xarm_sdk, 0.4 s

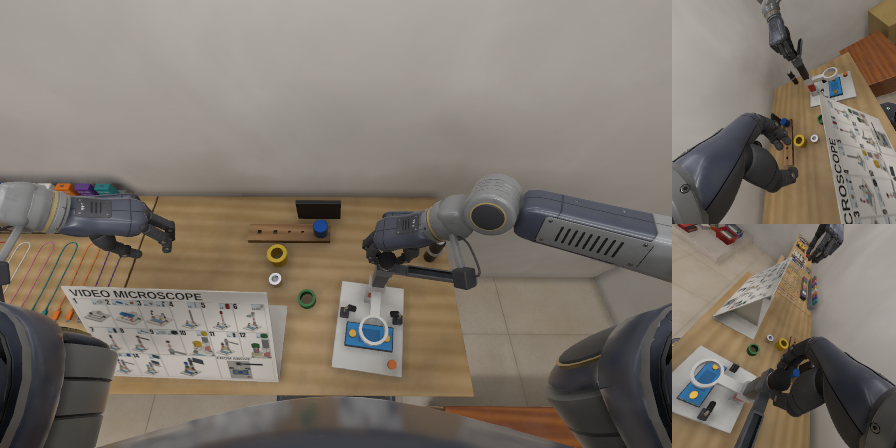R 334 -105 299, 1 0 -100, 17 99 0, 29, tips 14 25 124, 23 69 125, 6 68 125, -10 43 56, -22 42 51. L 323 331 372, 0 0 -100, -36 93 0, 34, tips 15 -22 124, 24 -71 126, 6 -71 125, -10 -40 66, -21 -39 60. Base. Head 0 60. Camera 99 0 853, 49 0 -87, 0 -100 0
right.set_servo_cartesian([334.4, -104.5, 298.8, -179.9, 0.5, 170.1])
right.set_gripper_position(256)
right.move_thumb(14.4, 24.7, 123.6)
right.move_index(23.2, 69.4, 124.8)
right.move_middle(6.1, 67.8, 124.7)
right.move_ring(-9.7, 43.3, 55.8)
right.move_little(-21.9, 42.0, 50.8)
left.set_servo_cartesian([323.1, 330.9, 371.6, -179.7, 0.0, -158.8])
left.set_gripper_position(302)
left.move_thumb(15.2, -22.1, 124.5)
left.move_index(24.1, -71.3, 125.7)
left.move_middle(6.1, -71.0, 124.7)
left.move_ring(-9.8, -39.8, 66.1)
left.move_little(-21.5, -38.8, 59.7)
base.move(0.0, 0.0, 0.0)
head.move(0.0, 60.3)

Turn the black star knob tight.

right.set_servo_cartesian([333.2, -103.5, 297.3, -180.4, 0.2, 131.9])
right.set_gripper_position(123)
right.move_thumb(17.4, 37.4, 120.7)
right.move_index(22.3, 62.8, 123.8)
right.move_middle(6.1, 61.4, 122.7)
right.move_ring(-10.2, 42.8, 55.9)
right.move_little(-21.3, 41.2, 51.4)
left.set_servo_cartesian([323.3, 330.9, 371.5, -179.7, 0.0, -158.8])
left.set_gripper_position(297)
left.move_thumb(14.5, -22.1, 124.7)
left.move_middle(6.0, -71.8, 124.7)
left.move_little(-21.2, -38.8, 59.7)
base.move(0.1, -0.1, 0.0)
head.move(0.1, 60.2)
